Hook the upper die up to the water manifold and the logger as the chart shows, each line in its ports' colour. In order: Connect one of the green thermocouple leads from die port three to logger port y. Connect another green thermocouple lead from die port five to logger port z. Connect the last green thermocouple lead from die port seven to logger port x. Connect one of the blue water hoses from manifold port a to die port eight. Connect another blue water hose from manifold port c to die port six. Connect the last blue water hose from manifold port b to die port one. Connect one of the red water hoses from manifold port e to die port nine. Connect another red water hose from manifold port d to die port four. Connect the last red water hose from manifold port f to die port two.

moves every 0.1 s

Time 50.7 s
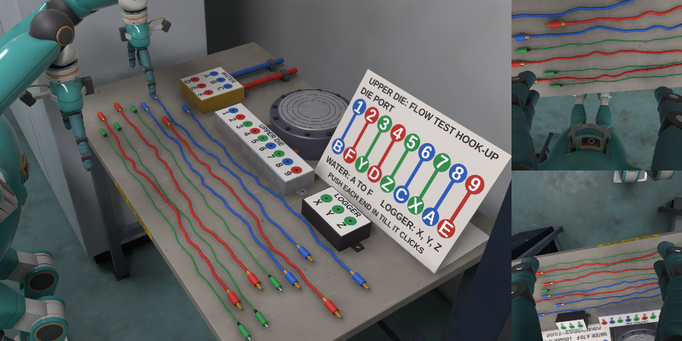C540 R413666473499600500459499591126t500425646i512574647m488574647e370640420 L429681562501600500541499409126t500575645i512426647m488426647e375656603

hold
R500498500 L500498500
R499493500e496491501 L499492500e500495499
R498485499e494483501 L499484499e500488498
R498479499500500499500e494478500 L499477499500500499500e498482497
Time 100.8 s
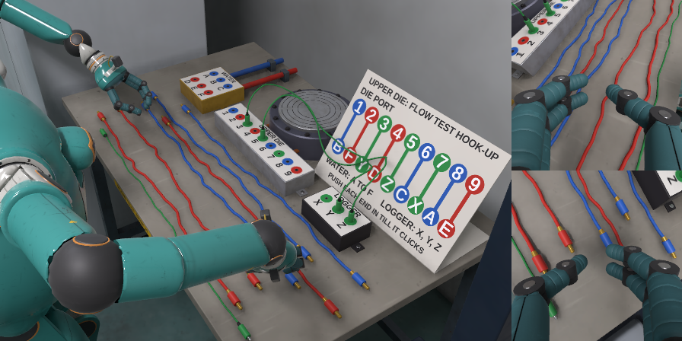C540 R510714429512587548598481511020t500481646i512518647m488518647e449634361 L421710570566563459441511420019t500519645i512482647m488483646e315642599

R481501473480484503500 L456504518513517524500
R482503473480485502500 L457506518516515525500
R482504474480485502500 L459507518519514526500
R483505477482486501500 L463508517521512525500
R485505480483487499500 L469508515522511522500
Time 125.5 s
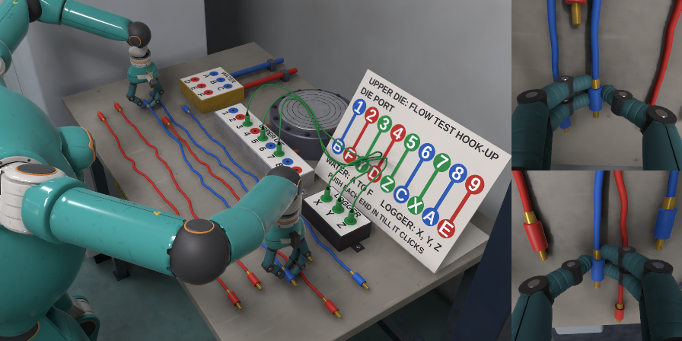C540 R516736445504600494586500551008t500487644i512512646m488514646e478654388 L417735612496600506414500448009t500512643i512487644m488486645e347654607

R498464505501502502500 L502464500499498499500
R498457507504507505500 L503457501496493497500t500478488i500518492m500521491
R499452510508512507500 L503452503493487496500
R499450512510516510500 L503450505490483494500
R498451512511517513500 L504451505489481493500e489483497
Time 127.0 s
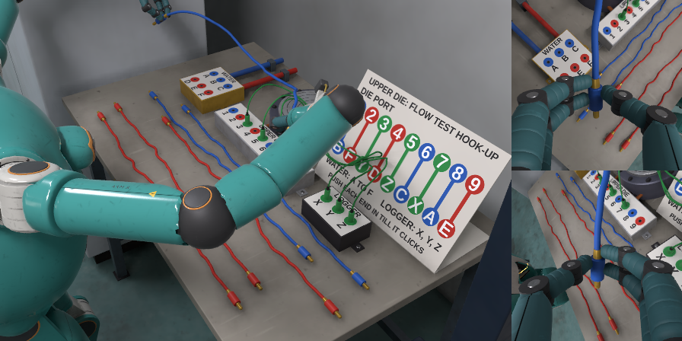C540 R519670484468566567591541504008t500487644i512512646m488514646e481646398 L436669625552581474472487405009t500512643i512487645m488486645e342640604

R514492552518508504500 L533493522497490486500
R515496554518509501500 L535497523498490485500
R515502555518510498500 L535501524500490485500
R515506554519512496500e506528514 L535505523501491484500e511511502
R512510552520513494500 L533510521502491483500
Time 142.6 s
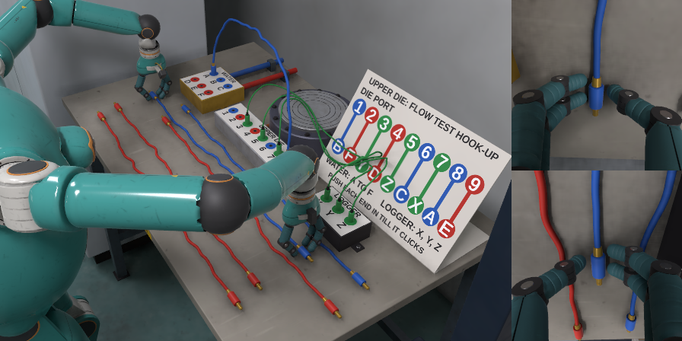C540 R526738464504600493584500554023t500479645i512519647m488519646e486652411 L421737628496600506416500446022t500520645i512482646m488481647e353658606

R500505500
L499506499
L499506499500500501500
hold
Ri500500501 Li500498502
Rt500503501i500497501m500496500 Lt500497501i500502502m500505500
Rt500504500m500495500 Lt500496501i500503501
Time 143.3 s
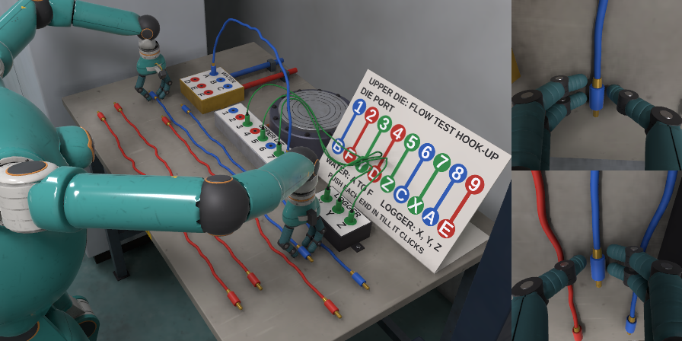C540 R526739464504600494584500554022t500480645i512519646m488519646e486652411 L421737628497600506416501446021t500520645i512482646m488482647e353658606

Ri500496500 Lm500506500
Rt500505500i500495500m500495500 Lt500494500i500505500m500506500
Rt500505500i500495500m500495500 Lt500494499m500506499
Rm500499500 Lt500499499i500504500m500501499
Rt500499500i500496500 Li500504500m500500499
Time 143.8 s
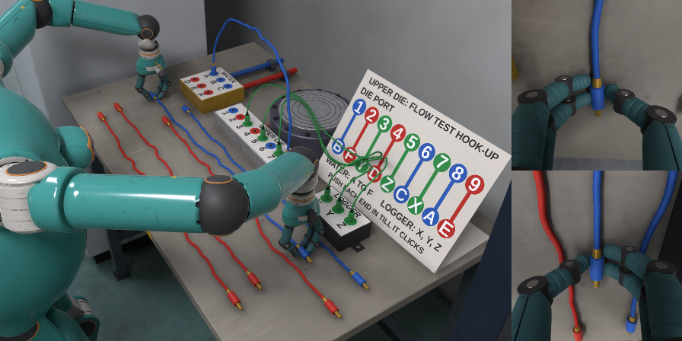C540 R526738464504600494584500554013t500484646i512515646m488514647e486652411 L421737628496600506416500446013t500516646i512486646m488487647e354658606

Ri500495500m500500499 Li500504500
hold
Ri500496500 Lt500501500i500503501
Rt500501500i500501500m500499500 Li500503501
Rt500512495i500493497m500491497 Li500503501
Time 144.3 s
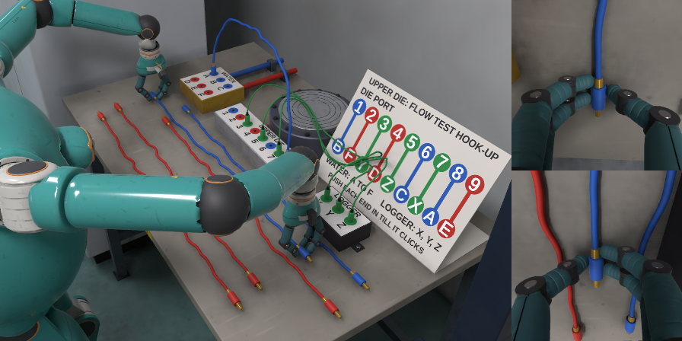C540 R526738464504600494584500554013t500483645i512511646m488515646e486652411 L421737628496600506416500446014t500519645i512489646m488486647e354658606

Rt500522490i500485493m500483493 Li500504501
Rt500528485i500479490m500478490 Li500499501
Lt500489496i500506497m500508497
Lt500479490i500514493m500516493
Lt500472486i500521490m500522490
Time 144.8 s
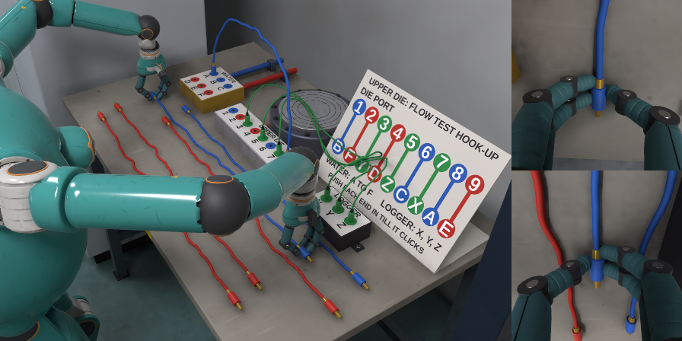C540 R526739464504600494584500554008t500486644i512511645m488513646e486652411 L421737628497600506416501446010t500517644i512491645m488488646e353658606

hold
Li500519491
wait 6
R499495501 L500496499
R498485502 L500486499
R498471504500501500500 L502472499500499500500
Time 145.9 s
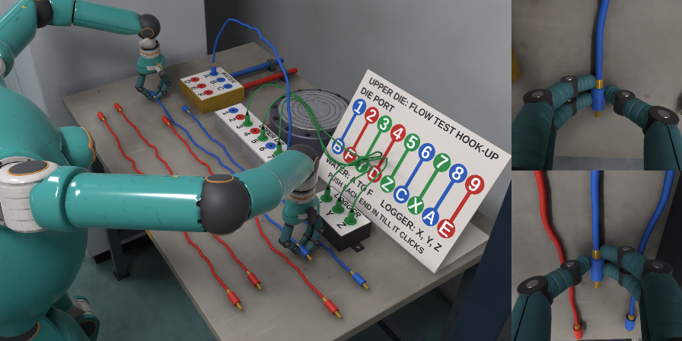C540 R526737464504600494584500554008t500487644i512511645m488513646e486651411 L421736628496600506416500446009t500516644i512491645m488489646e353657606

R497463504501503501500 L502464498498497499500e497482499
R496457505504508504500 L502457498495493497500
R496453507507513507500e496481495 L502453500493487496500
R496449508509517509500e495481495 L502450501490483494500
R495450508510518511500e495486495 L502451501488482493500
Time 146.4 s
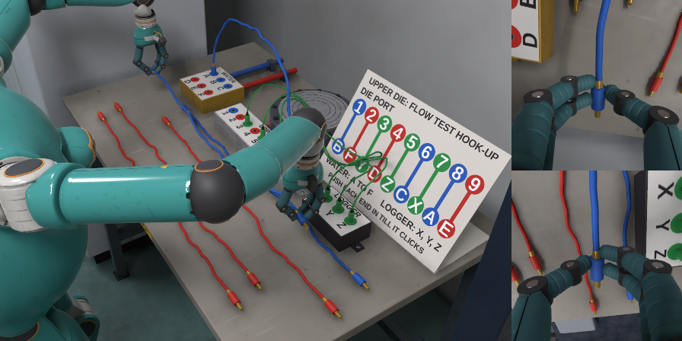C540 R524712468496600504592503538008t500487644i512511646m488513646e483642408 L422711627502600496426499432009t500515644i512491645m488489646e350648606

R495451509512519513500e496489494 L502451501487481492500
R495454510512518514500e496492495 L502453501486481492500
R495456513513517514500e498494497 L504456501486483491500
R496454517514516513500e497493498 L507455502486484490500
R496461522514513513500e499497503 L511462502486485490500
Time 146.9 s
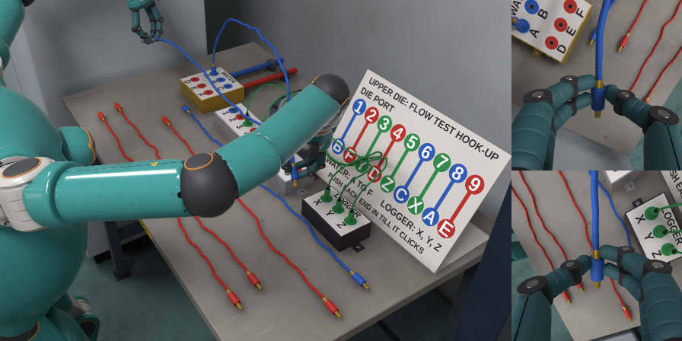C540 R521686476479592532598520509008t500487644i512511646m488513646e481637405 L425686627523594476451489413009t500515644i512491645m488489646e347642605

R497464529515511512500e501498508 L518465501487487488500
R499471537516510511500 L524471501488489488500
R500475542517509509500 L529475502489490487500
R500483547517507507500 L534482502491491487500
R501487551518507506500 L536488502493491487500
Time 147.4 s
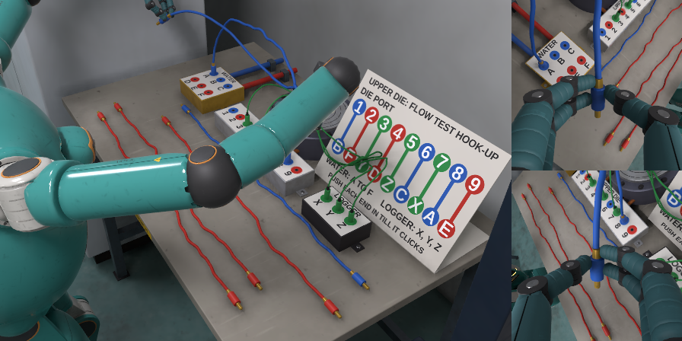C540 R521670496472574561594535501008t500487644i512511646m488513646e483638412 L439670627549579464466479408009t500515644i512491645m488489646e352642604

R502493555519507504500 L539493502494492486500
R503498556520507502500e507524517 L542498503495493485500
R503503557521507499500e507533516 L542503502496493484500
R503507557522508497500e506535514 L542506501497493483500
R500512555522510495500e504534510 L540511501499492483500
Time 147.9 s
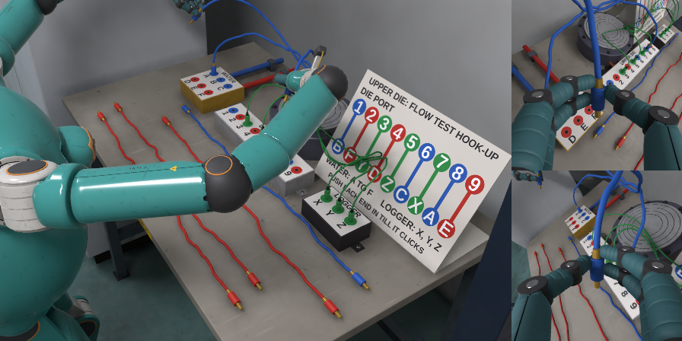C540 R523668524479550584593537502008t500487644i512511646m488513646e487651422 L459668628571562465472479406009t500515644i512491645m488489646e359649605

R497516552522511493500e502536507 L537515501500491483500
R493522545522513491500e500538503 L531519500501490483500
R491530537520516490500e499541501 L525527498502489484500
R487534525518518489500 L517531497503488484500
R483537514515519488500 L509536496503486486500
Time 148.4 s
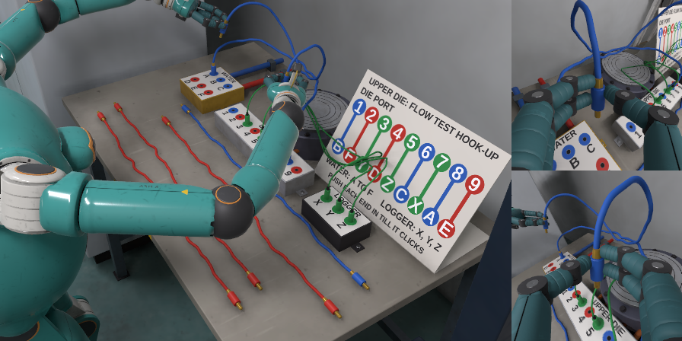C540 R522679548506518598597523489008t500487644i512511646m488513646e487671424 L477678628590538480484486402009t500515644i512491645m488489646e356663606

R482537504513521488500e497517499 L501536496504484487500e476522501
R482537498511523490500e496516505 L496536495505483488500
R483540494507525492500e495521513 L494540495505481489500
R486541493503528494500 L494542495505479490500
R489538494499531496500 L495538496505478491500
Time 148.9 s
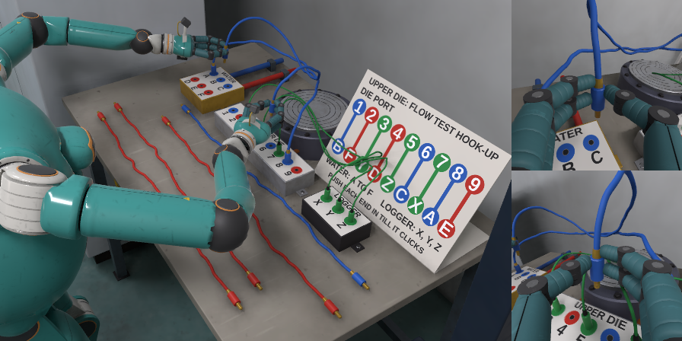C540 R513702548552497585585508449008t500487644i512511646m488513646e484681428 L476700627597516516517495402009t500515644i512491645m488489646e347673606

R492535495495533498500 L497533497506478492500
R495529496492532500500 L499529499505479495500
R497524498491528502500 L501525499504481498500
R498515500493520502500e484519530 L503517498503486501500
R499510502495511502500e487515518 L504511496502491502500
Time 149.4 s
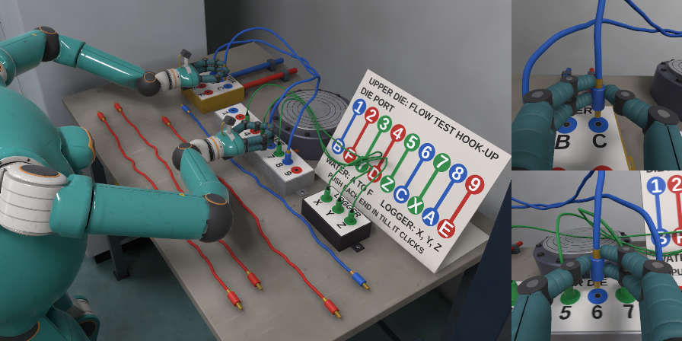C540 R510717545586505550550498414008t500487644i512511646m488513646e476695447 L476714626587507549549501413009t500515644i512491645m488489646e355682603

R500505502497505501500e493509509 L503505497
L502501499
hold
hold
hold
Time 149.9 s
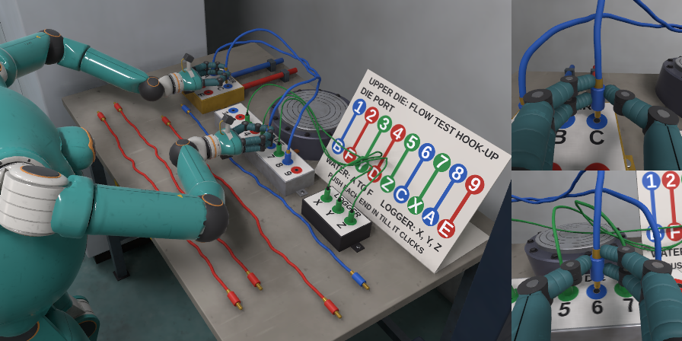C540 R510718546588508546547496412008t500487644i512511646m488513646e474697449 L476716626585507552552502415009t500515644i512491645m488489646e357683603

hold
L500499500
hold
R500499499
hold
R501500500
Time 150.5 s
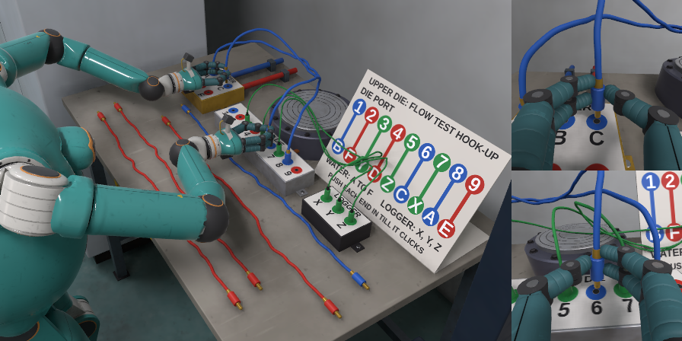C540 R510718545588507546547496412008t500487644i512511646m488513646e475697449 L476715626585507552552502415009t500515644i512491645m488489646e357683603

hold
R501502501 L501501501
R502506503501500499500 L502505502501500500500
R502508504501500498500e493511502 L502507502
R501507503e493513500 L501507501
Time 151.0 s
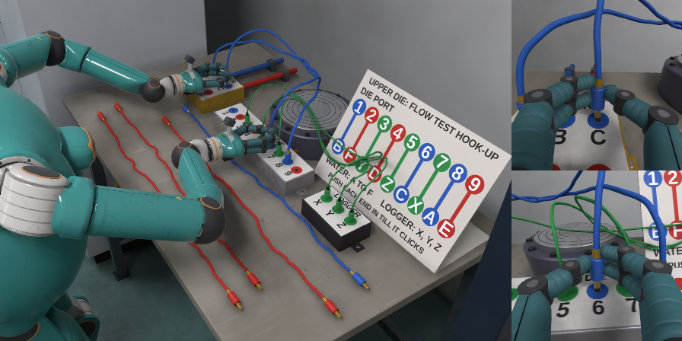C540 R511721547588506546547496412008t500487644i512511646m488513646e473699450 L477717626585507552552503415009t500515644i512491645m488489646e358684602

R501505501e494511498 L500505500
R500506500e495509498 L500506499
R500507500e494510498 L500507499
R500509500e493511499 L500510500
R500510500e494509499 L500511500
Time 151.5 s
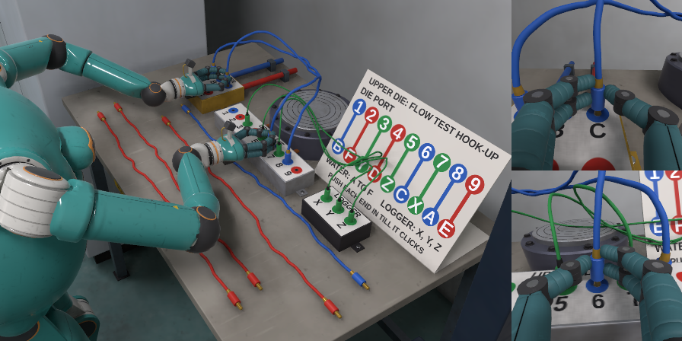C540 R511724547588505546547496412008t500487644i512511646m488513646e470705449 L477720626585506552552503415009t500515644i512491645m488489646e359686602

R500513500 L499513500
R500513500 L500514500
R500514500 L500514500
R501515500 L499515500
R501514500 L500514500
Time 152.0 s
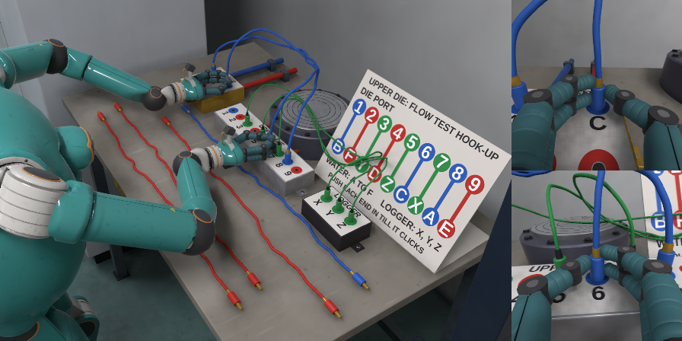C540 R511727547588504547547496412008t500487644i512511646m488513646e468707449 L477723626585505552552503415009t500515644i512491645m488489646e359689600

hold
R501512500 L499512500499500502500
hold
hold
hold
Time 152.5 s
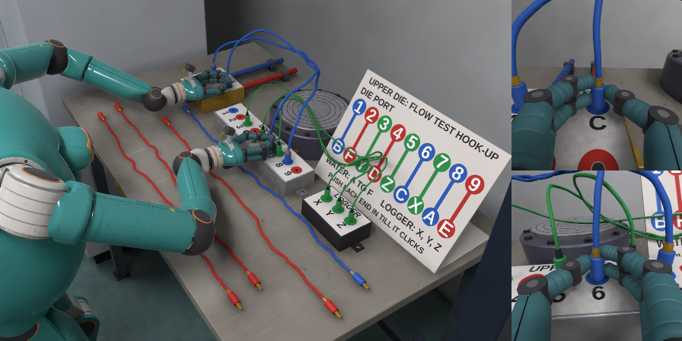C540 R511727547588503547547496412008t500487644i512511646m488513646e468707449 L477723626585505553552503415009t500515644i512491645m488489646e360690600

hold
hold
R501504500 L500504500
R501498500 L500498500
R501497500 L500497500
hold
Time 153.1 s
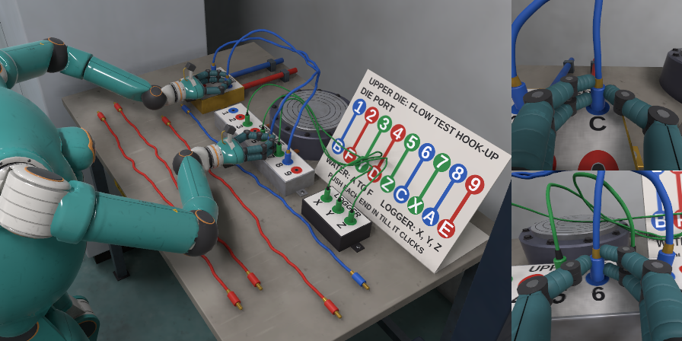C540 R511726547588506547547495412008t500487644i512511646m488513646e469707449 L477723626585507552552503415009t500515644i512491645m488489646e359689601

R500501500 L499501500e502497499
R500505500 L499504500
L500505500
hold
R500505500
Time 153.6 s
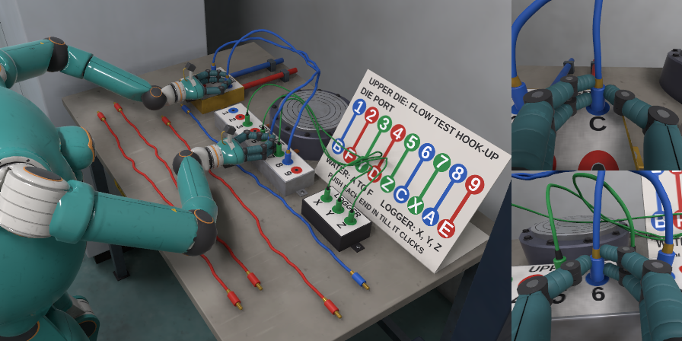C540 R511727547588505546547496412008t500487644i512511646m488513646e468707449 L477723626585506552552503415009t500515644i512491645m488489646e359688601

hold
Li500520490
R500503500t500518491i500486493m500485493 L500502500t500482492i500513494m500514493
R499500499t500504498i500498498m500496498 L499499500t500494498i500500499m500502498
R496496497t500495501i500507501m500505500 L498499499t500504501i500491501m500494500
R491492493t500493501i500508501m500506500 L496498498t500505502i500490501m500492501
R485487487t500493501i500509501e505497491 L494498497t500505502i500490501m500493501
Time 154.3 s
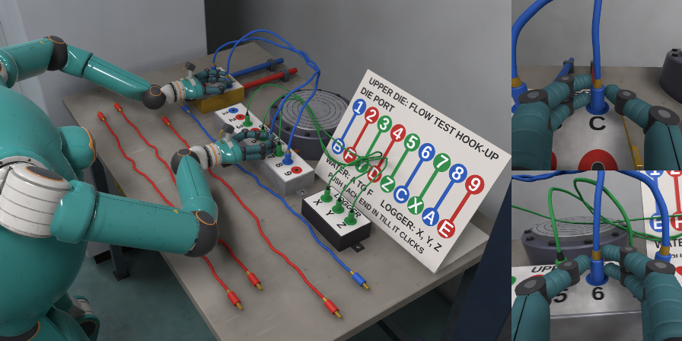C540 R509725546588506547547496412015t500483645i512515646m488516646e469707447 L477722626585507552552503415016t500518645i512485646m488484646e359687601

R484486482t500496501i500505501e507497487 L492499495i500495501m500496501
R487484476i500502500m500501500e509497480 L491500495t500501500i500499500m500499500
R490483469500498500500t500501500e511496471 L490499496500502501500
R496484463500495499500t500501500i500499500e514491459 L490498495499506502500
R503487460499492498500e515485448 L490498494498509504500
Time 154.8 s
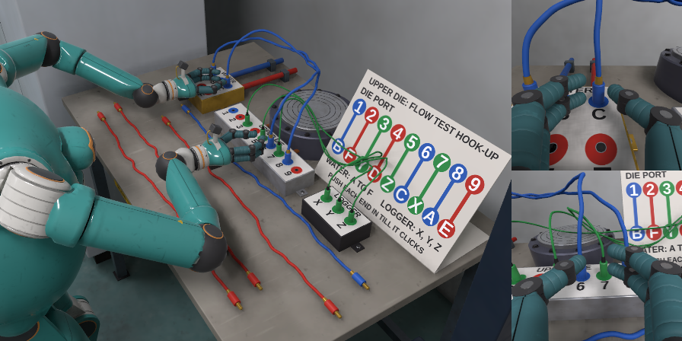C540 R503715532587505550550495414023t500480645i512519647m488519646e475704434 L472721623587508549549503413023t500521646i512480647m488481647e353684603

R510490459497488496500e514477440 L490498494497512506500
R515493459495486495500e511468435 L490497494497515508500
R518496460493484495500e507460434 L490497494497517511500
R520497461490483495500 L489496494498518512500
R523500462487482496500 L489497493498519513500
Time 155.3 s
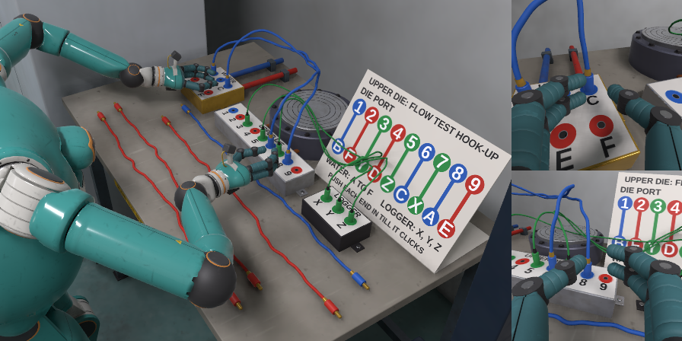C540 R510711510571506570570482431022t500480645i512519647m488519646e479686400 L466719620594524524523505403023t500521646i512481647m488481647e343672606

R525499463485482497500 L489496493498519514500
R527500463483482498500 L489495494499519514500
R526501463481482499500 L489496494500519515500
R527501463479483500500 L489496494502520516500e501487501
R527501463478483500500 L490494494503520516500
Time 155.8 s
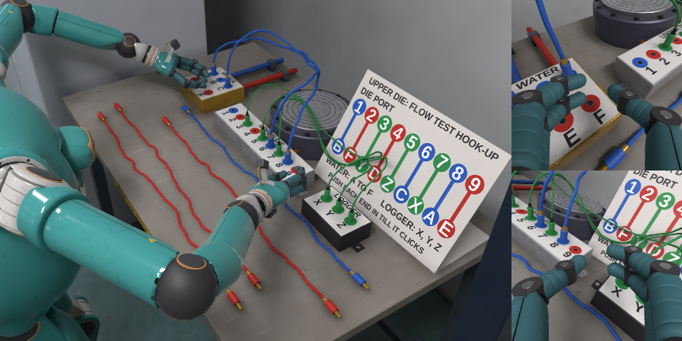C540 R523710490546529584586464465022t500480645i512519647m488519646e473661379 L460716615587548491487506401023t500521646i512481647m488481647e340662607

R527503463477483501500 L490495493505520516500
R528502462477484501500e497485498 L491492493507521516500
R527504462476485501500e502492504 L492494492508520517500
R527507462474485501500 L494493491510519518500
R527507464473486501500 L495494491512519519500
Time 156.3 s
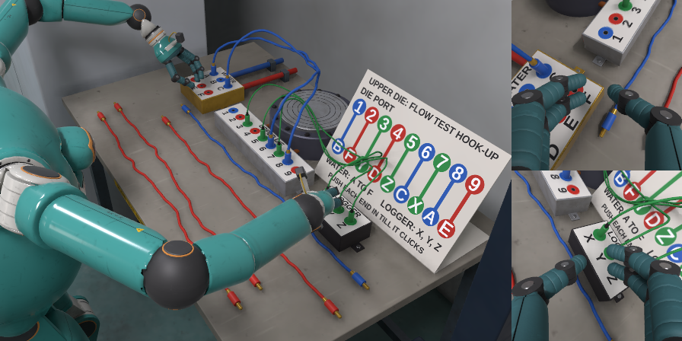C540 R535711472524561576592460503022t500480645i512519647m488519646e472654378 L455714611565571473453509412023t500521646i512481647m488481647e348656607

R527506465472487501500 L496494491513518519500
R526507466471489501500 L496500490514517520500
R526508467470491501500 L496504489515516520500
R524508470470492502500 L497507490515515519500e535487490
R520508475471493502500 L499508493515513518500e534488489
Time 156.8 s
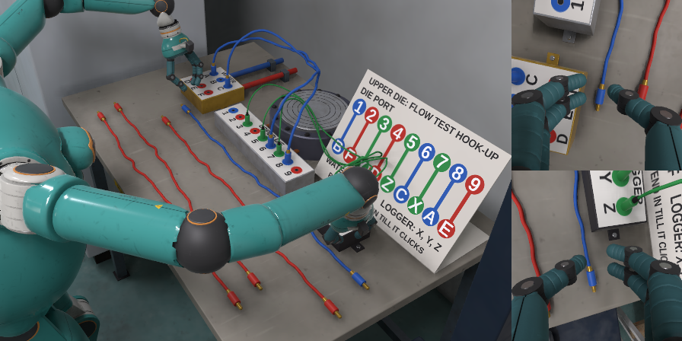C540 R549715450506593535588478542022t500480645i512519647m488519646e481653395 L451714606523596481423506436023t500521646i512481647m488481647e365649603

R517506480473494502500 L500506494515511516500
R514508484476495502500 L499508495513508514500
R512503490483497501500 L501503497509505509500
R509503494489499501500 L501503498505502506500
R504502498495500501500 L501502498
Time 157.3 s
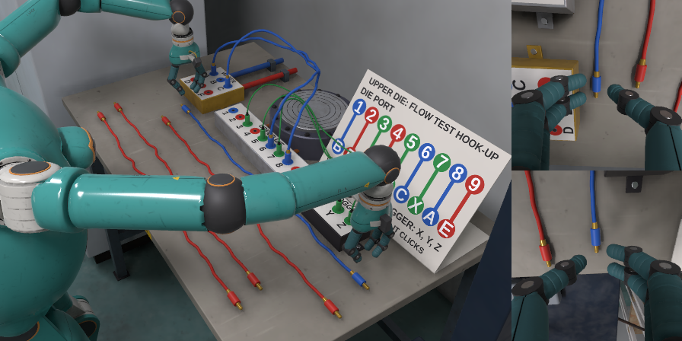C540 R556718441501600503585498552022t500480645i512519647m488519646e486654415 L451717604501600499415501447023t500521646i512481647m488481647e377646599

R501501500 L501501499
hold
hold
hold
hold
R497511503498499499500 L505511493
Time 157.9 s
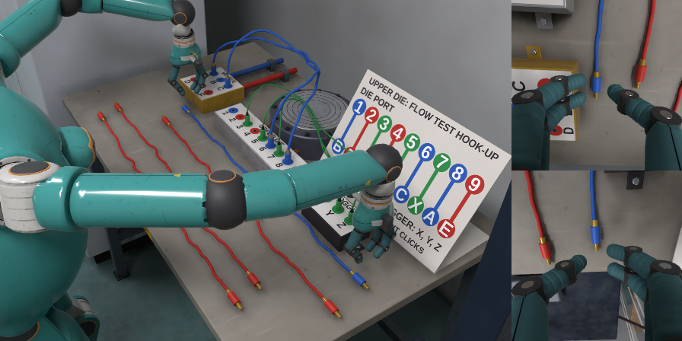C540 R556718441500600500585500552022t500480645i512519647m488519646e487654416 L451717604500600500415500447023t500521646i512481647m488481647e377646599

R494521507497499498500 L509521486
R494526508496499497500e500504498 L512527483
R495524508496499497500 L513525484
R496526505 L512525484
R498530502 L510526484
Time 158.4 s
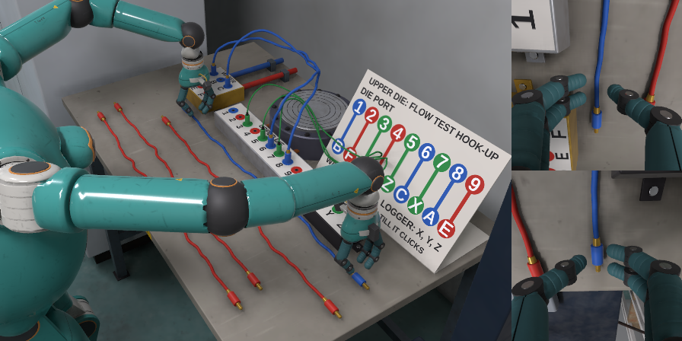C540 R554732444504600493584500554022t500480645i512519647m488519646e487658416 L457731595500600500415500447023t500521646i512481647m488481647e384653596

R500523500 L507522490
R500515500 L503517496
R500511500 L498513499
R499509500 L497508499
R500506500
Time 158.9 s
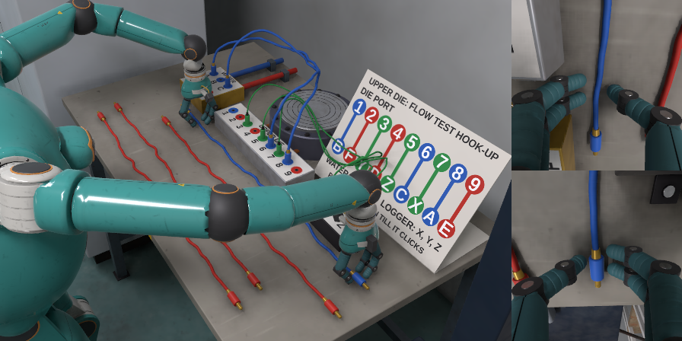C540 R554738444505600494584499554022t500480645i512518646m488519646e487662417 L458737593501600500415501447022t500520645i512481646m488481647e387657595

hold
hold
Rt500503500i500497500m500497500 L492504496m500501500
Rt500504500m500496500 L485504493e489494507
L477504493e483492510
